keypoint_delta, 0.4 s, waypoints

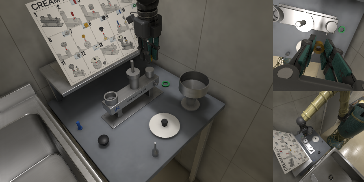R 18 417 626, 0 100 0, 80 0 60, 22. Camera 666, -5 69 72, 100 7 0

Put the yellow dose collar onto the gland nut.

R438484496500500507498500492
